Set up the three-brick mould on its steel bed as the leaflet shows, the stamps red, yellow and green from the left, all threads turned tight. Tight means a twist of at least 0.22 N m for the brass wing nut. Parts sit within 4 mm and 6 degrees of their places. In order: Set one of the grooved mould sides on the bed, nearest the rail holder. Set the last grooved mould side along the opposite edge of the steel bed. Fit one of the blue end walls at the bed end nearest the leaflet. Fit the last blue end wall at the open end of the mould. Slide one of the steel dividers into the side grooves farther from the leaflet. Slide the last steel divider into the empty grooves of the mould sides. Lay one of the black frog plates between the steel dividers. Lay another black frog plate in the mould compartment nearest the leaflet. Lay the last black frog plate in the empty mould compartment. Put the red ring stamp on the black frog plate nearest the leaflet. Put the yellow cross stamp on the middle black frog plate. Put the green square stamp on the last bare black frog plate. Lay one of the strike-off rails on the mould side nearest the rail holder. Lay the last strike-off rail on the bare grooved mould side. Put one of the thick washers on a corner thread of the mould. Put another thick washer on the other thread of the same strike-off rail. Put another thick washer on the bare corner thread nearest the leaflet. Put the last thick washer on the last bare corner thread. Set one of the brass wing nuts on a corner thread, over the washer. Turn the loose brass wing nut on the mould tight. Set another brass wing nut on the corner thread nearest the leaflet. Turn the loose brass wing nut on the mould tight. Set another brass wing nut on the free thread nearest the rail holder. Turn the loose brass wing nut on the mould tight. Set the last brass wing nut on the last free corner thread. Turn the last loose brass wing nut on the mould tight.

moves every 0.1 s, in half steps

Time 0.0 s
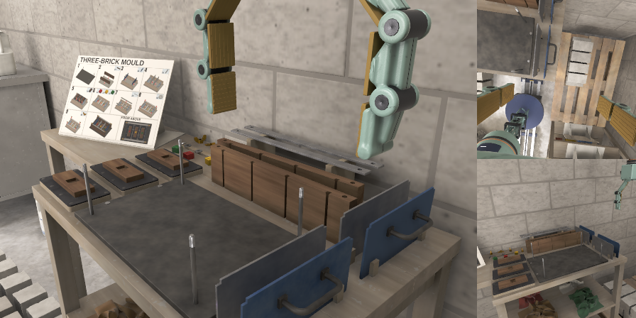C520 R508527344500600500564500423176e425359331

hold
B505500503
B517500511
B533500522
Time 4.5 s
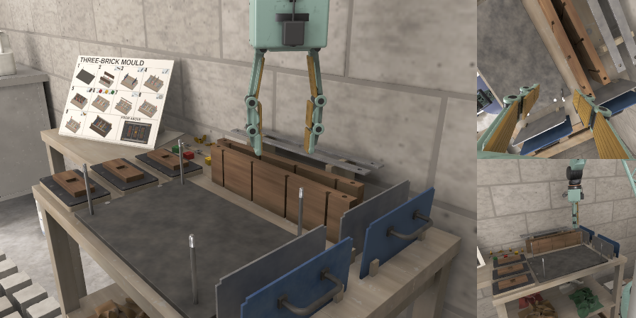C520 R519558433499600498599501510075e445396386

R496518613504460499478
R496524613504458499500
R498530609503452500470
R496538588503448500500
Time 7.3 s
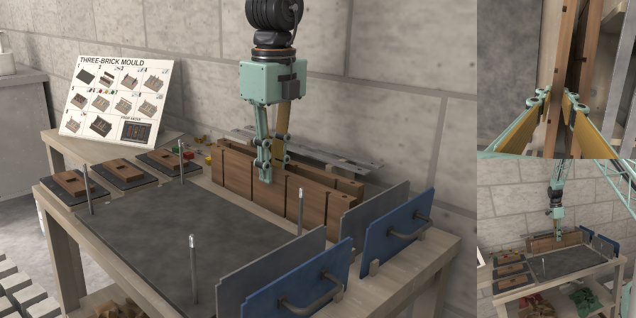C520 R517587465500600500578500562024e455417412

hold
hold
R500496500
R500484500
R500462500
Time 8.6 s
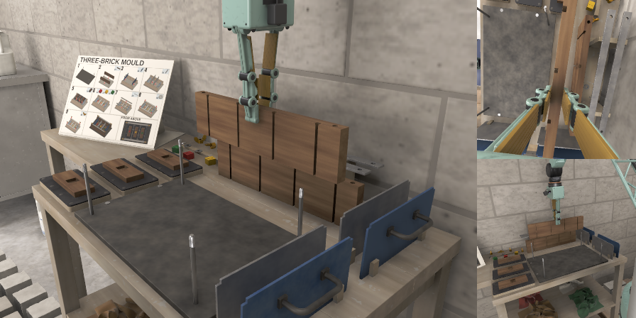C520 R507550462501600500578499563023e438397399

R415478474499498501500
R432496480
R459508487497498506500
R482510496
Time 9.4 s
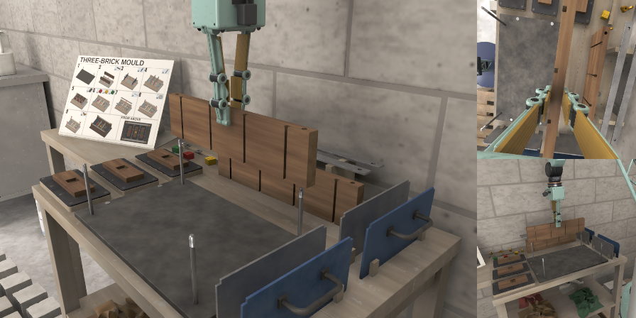C520 R495551458499600500577501564023e429391396

hold
R500500500
R500502500
R500502500
R497502500
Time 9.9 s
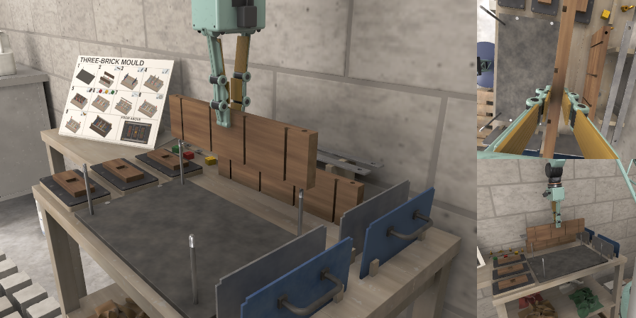C520 R495552458499600500577501564023e430392396

R497502500
R500506500
R500506500
R500506500
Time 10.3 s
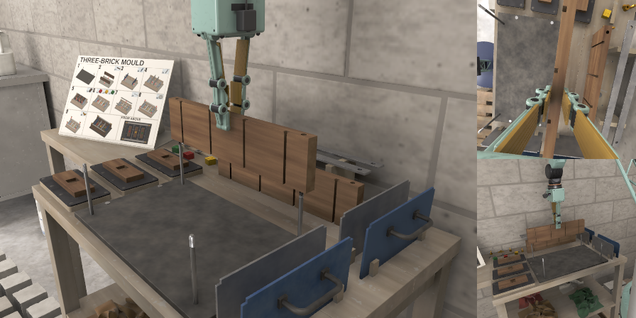C520 R495554458499600500577501564023e430392397

R500506500
R500506500
R500508500
R500508500
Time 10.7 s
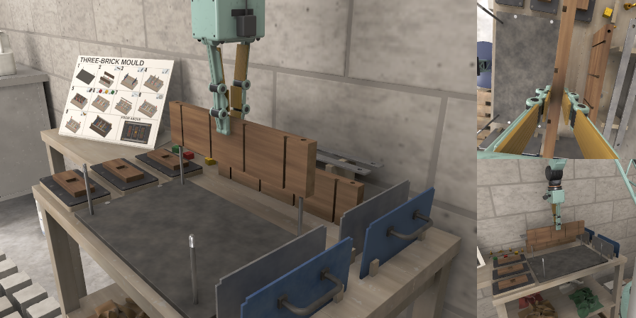C520 R495556458499600500577501564023e431393398

R500508500
R499506499
R499504499
R500502500
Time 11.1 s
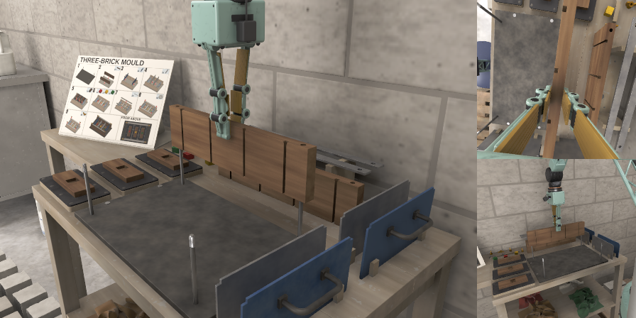C520 R495558458499600500577501564023e432394399

R500500500
hold
hold
hold
hold
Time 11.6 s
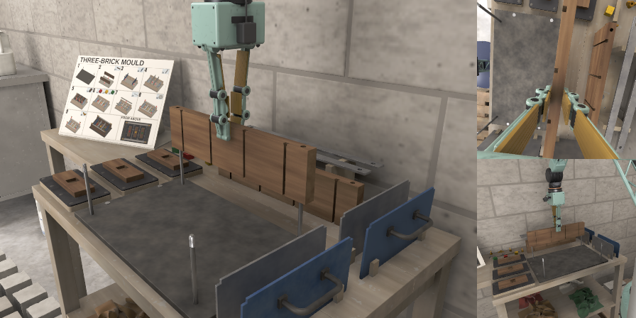C520 R495559458499600500577501564023e432394399

R500506500
R500518500
R500534500
R499540499
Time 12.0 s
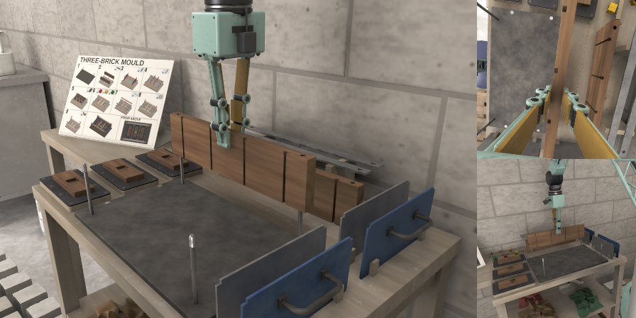C520 R495564458499600500577501564023e434396401

R500546500
R500546500
R500546500
R499544499
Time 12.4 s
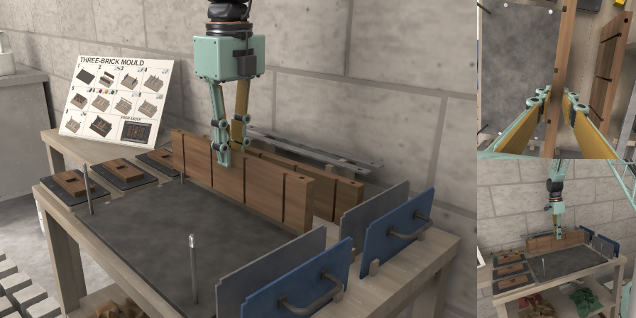C520 R495574458499600500577501564023e439401405

R500544500
R499540499
R500530500
R500516500
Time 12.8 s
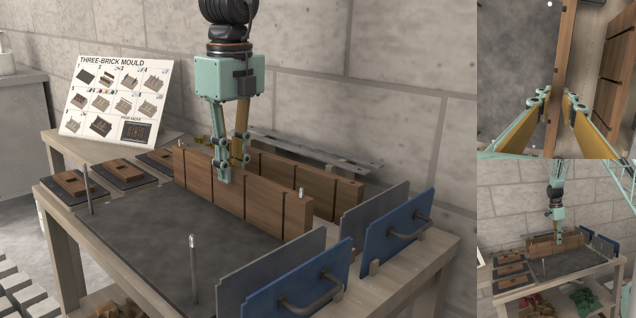C520 R495583458499600500577501564023e442405408

R500502500
hold
hold
R500502500500500500510
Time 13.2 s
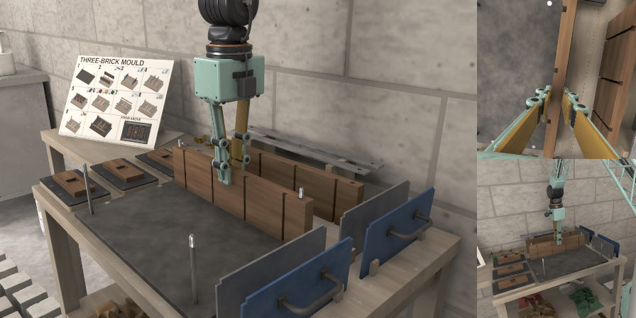C520 R495584458500600500577500564023e443406409

hold
hold
hold
R500502500
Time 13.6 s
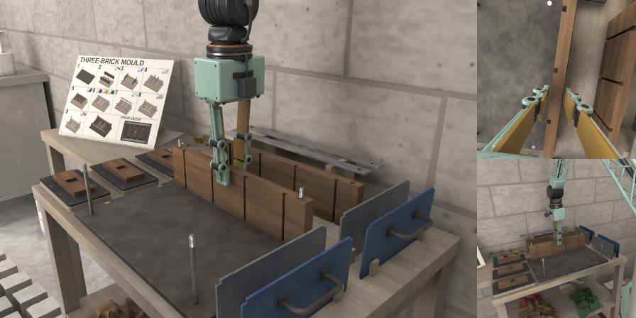C520 R495584458500600500577501564034e443406409

hold
R500496500
R500484500
R500464500
R500442500
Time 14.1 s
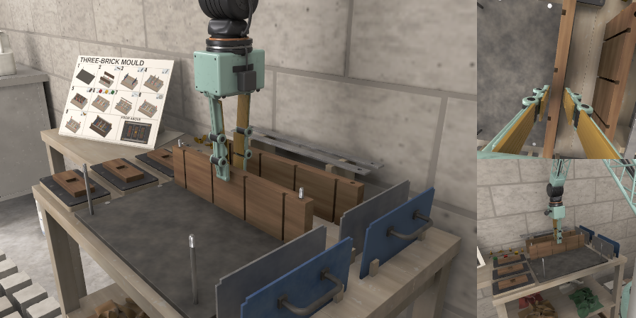C520 R495579458500600500577500564034e441404407

R510422507
R525416517500498500500
R546430533
R565460546499498501500
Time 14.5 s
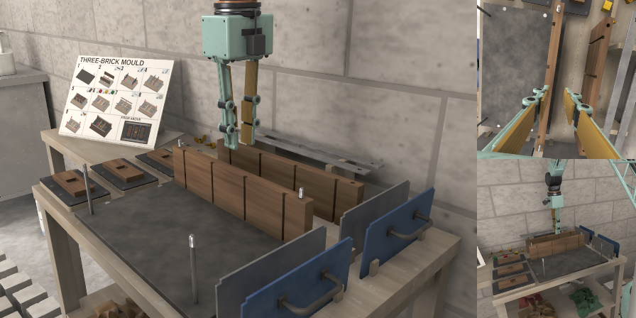C520 R500565462500600500576500565034e437399403

R580494556499498501500
R586518559500498500500
R580528556501498499497
R572530550
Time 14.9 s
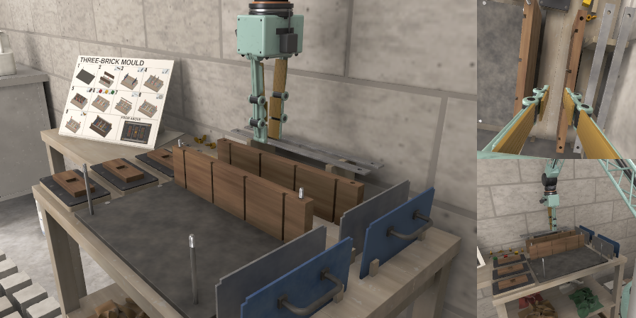C520 R517566475498600499575502566034e447410410

R553530537
R534526523
R515520510
R506510503
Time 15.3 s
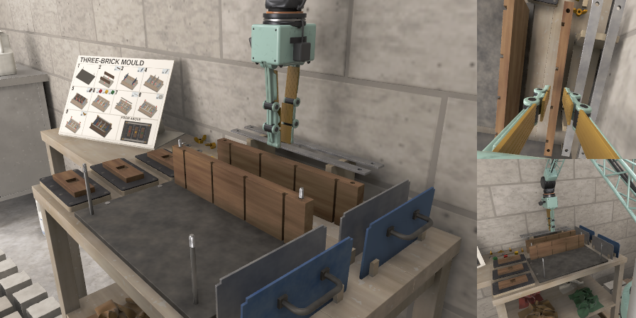C520 R523570479499600499575501566031e453418415

R501504499503498497500
hold
R500500500
hold
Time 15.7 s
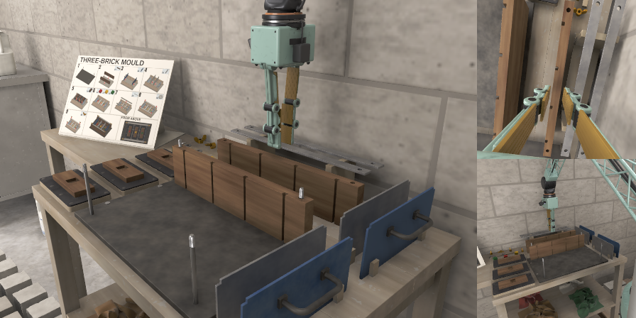C520 R523571479500600500575500567031e453417414

R500506500
R500514500
R501526501
R500538503
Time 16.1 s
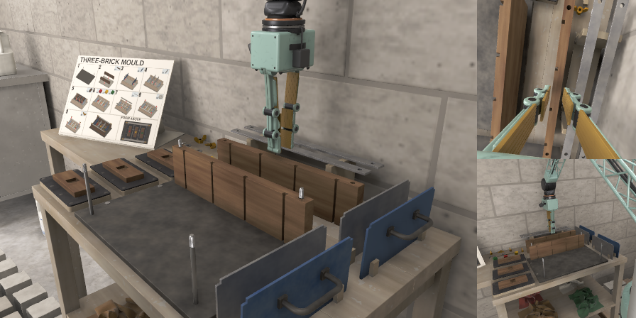C520 R523573479500600500575500567031e453418415

R500542503
R499538501
R500532500
R500532500
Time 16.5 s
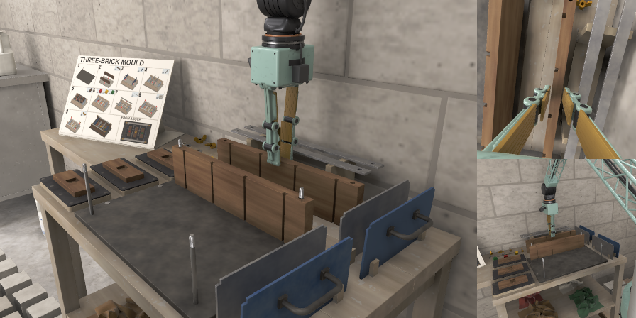C520 R523582479500600500575500567031e456422417

R500530500
R499524499
R500516500500502500484
hold
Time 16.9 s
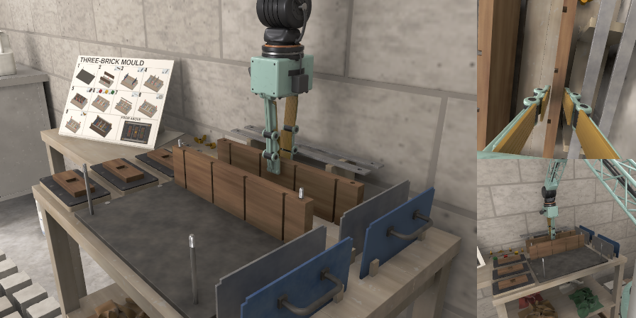C520 R523587479500600500575500566027e457425419

hold
hold
hold
hold
R500492500
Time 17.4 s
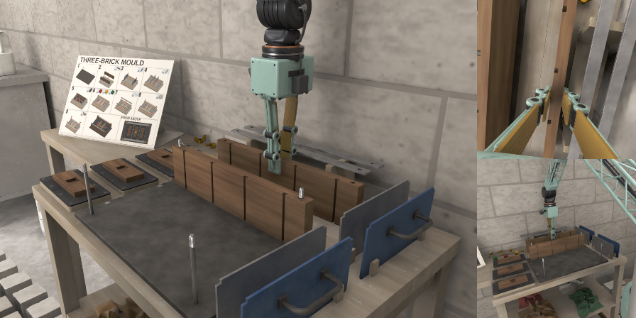C520 R523587479500600500575500566023e457425419

R500480500
R501454499
R500424500
R500396500
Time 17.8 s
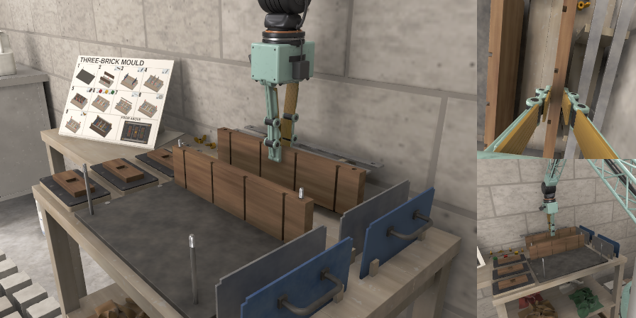C520 R523577479500600500575500566023e455421417

R500382500
R497388497500508500500
R489408491500522500500
R483430486500540500500
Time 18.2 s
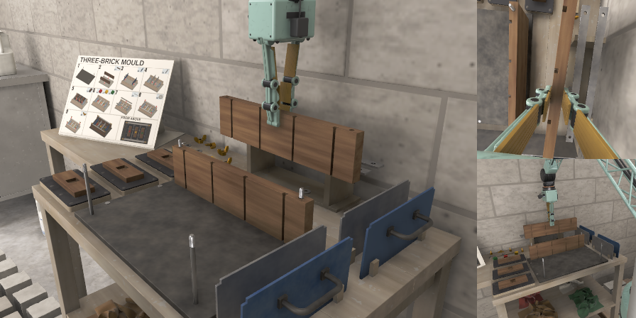C520 R522556478500600500582500557023e448411411

R476448481500554500500
R469460477500560500500
R465468473499562501500
R459472467499560501500
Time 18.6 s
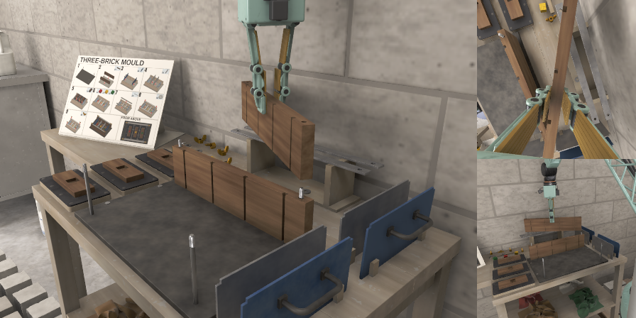C520 R516549473501600501599499515023e442403405

R454476464500560503500
R445482459500562503500
R440484453499562501500
R437490450497562503500
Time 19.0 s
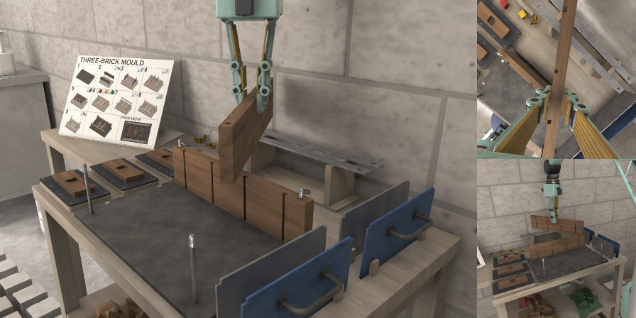C520 R504547464502600501595499469023e434395398

R435492449497560503500
R438496451499560504500
R438498451499562504500
R440498453499562504500
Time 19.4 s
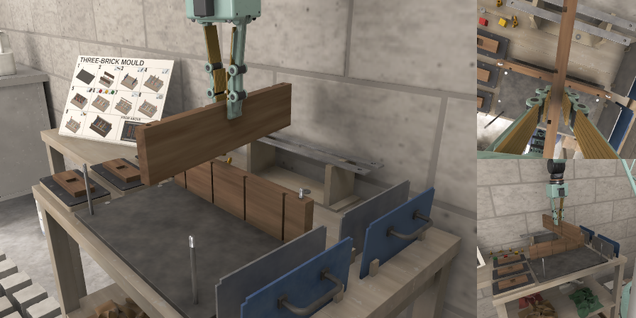C520 R492547454501600501571500430023e425387391

R440498453499560504500
R441496454497560503500
R441496454497562503500
R440496456499562504500
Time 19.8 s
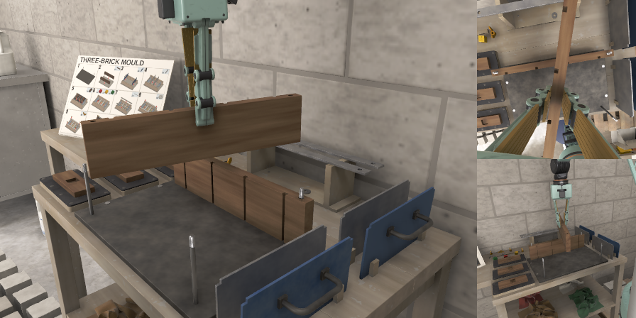C520 R480547444502600501532500405023e417382385

R440498453499560504500
R431498447499560504500
R421498440499560504500
R417498436499558504500
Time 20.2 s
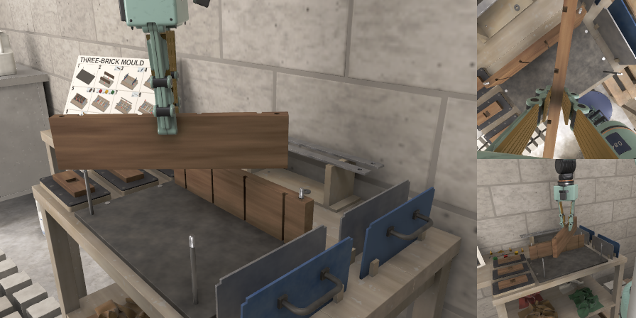C520 R465548433502600501488502401023e409376378

R423500439499560504500
R434502447499562504500
R445504456497562506500
R459504467499558504500
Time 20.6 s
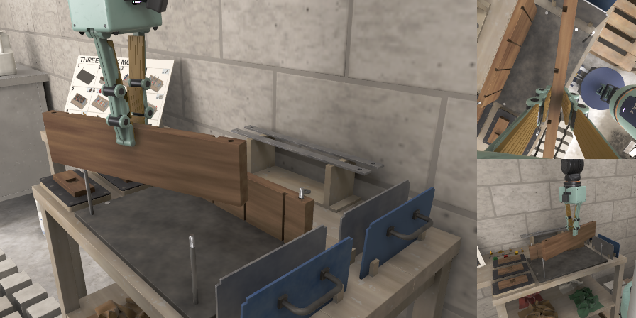C520 R453549423501600501450502414023e400372370

R472506480499554504500
R485504490497544503500
R493504496499528501500
R499502499500514500500
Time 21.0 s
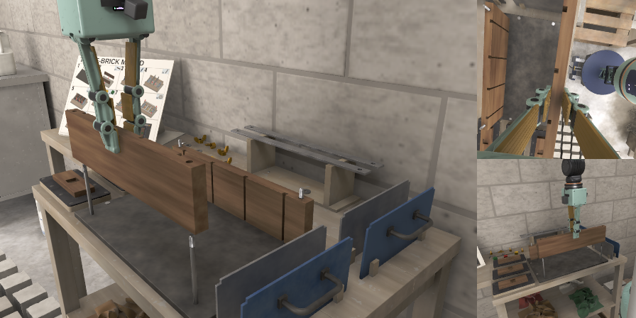C520 R449551420500600500424500435023e399372370

hold
hold
hold
R500498500
R500500500499500501500
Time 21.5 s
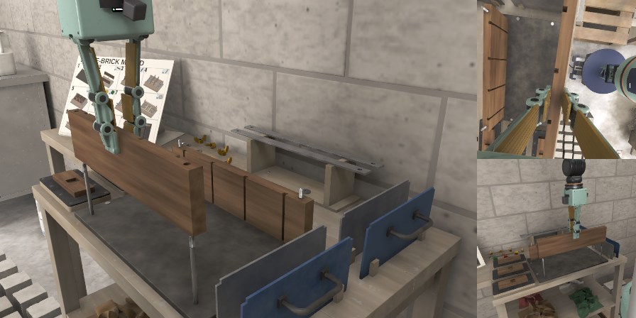C520 R449551420500600500423501436023e399372370

R500502500
R500502500
R500502500
R499504499
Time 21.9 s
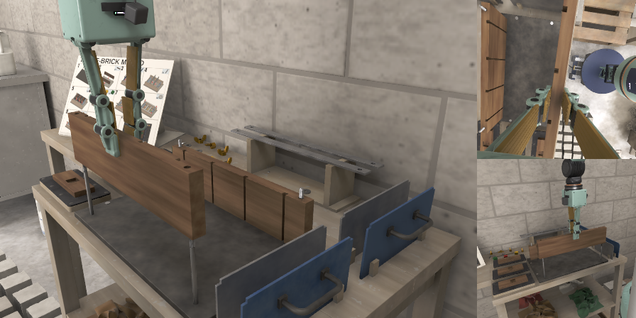C520 R449552420500600500423500436023e401372371

R499506499
R500508500
R500506500
R500506500
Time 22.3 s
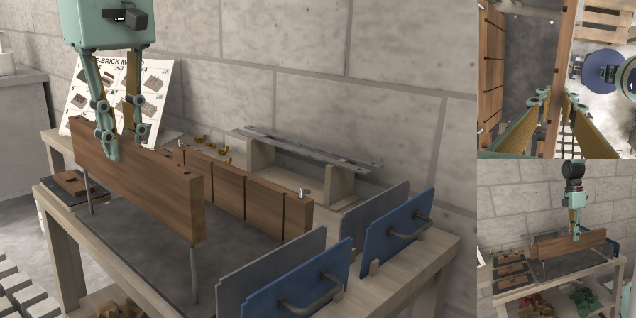C520 R449554420500600500423500436023e402373372

R499506499
R500508500
R500508500
R500506500
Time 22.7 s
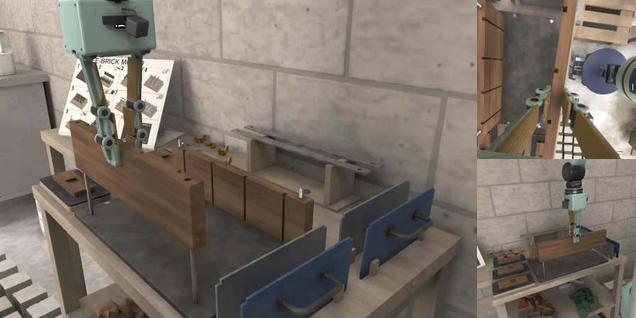C520 R449557420500600500423500436023e404374374

R499506499
R499506499
R500504500
hold
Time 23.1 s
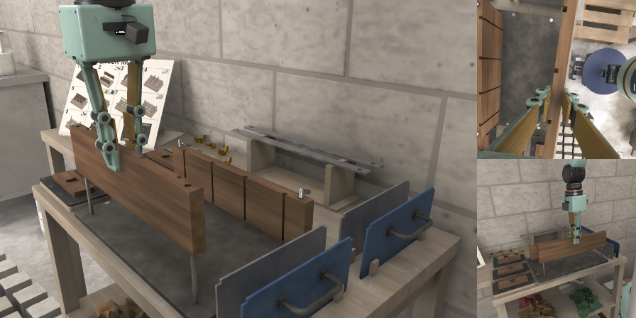C520 R449559420500600500423500436023e405375375

hold
hold
R500506500
R500518500
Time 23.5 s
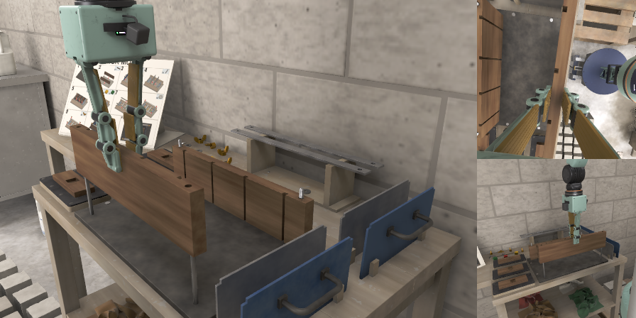C520 R449560420500600500423500436023e405375376

R501534499
R500540500
R500546500
R499546499
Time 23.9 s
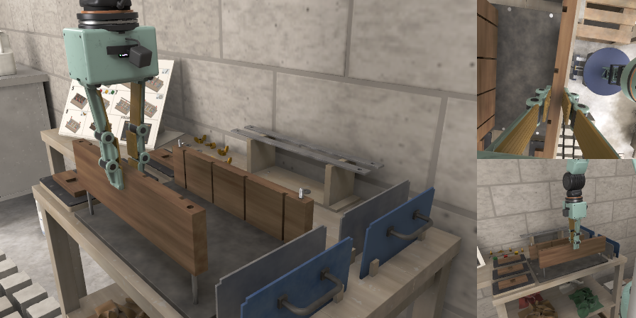C520 R449569420500600500423500436023e412379382

R499546499
R500544500
R500542500
R500540500
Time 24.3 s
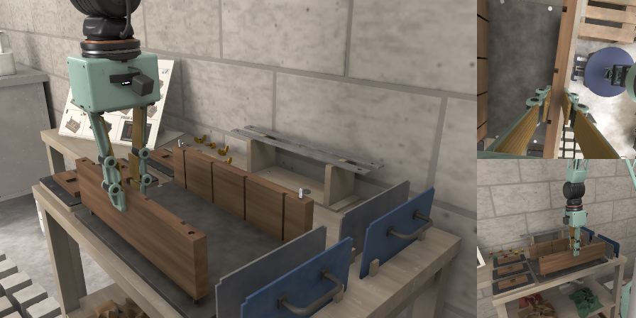C520 R449579420500600500423500436023e419384390

R499530499
R499518499
R500504500
hold
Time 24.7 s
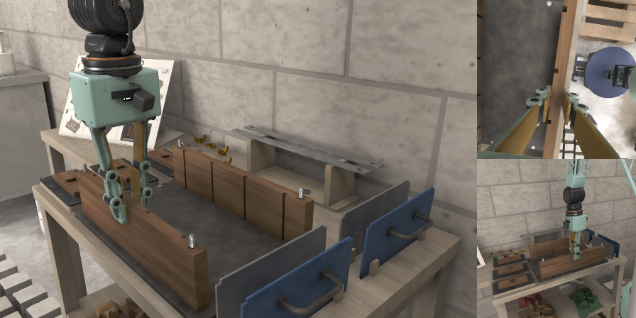C520 R449584420500600500423500436023e423387393

hold
R500496500
hold
hold
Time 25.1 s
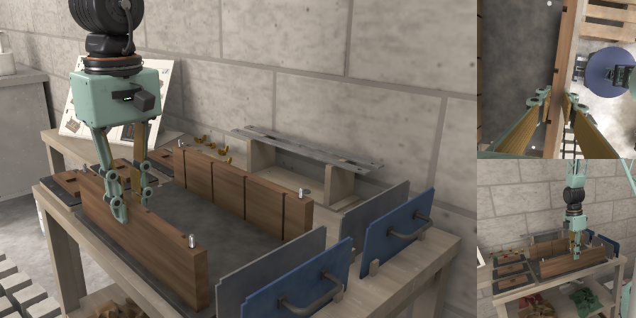C520 R449584420500600500423500436023e423387393

hold
R500500500500500500510
hold
hold
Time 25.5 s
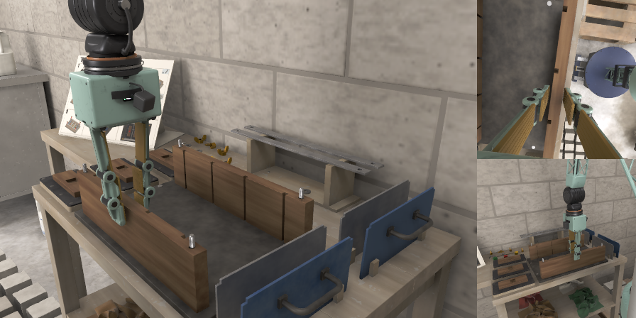C520 R449584420500600500423500436034e423387393

hold
R500496500
R500486500
R500468500
R501440499
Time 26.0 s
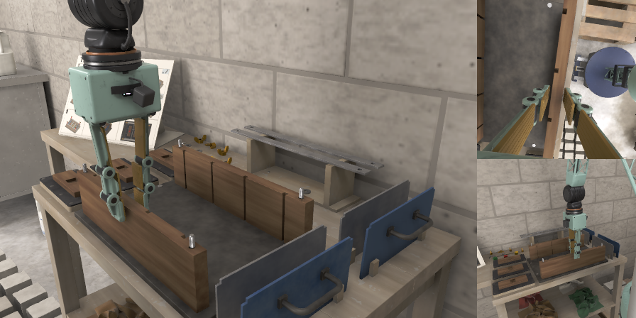C520 R449581420500600500423500436034e421385391

R507424499499504501500
R518426499499514501500
R535440499500524500500
R554454498500534500500
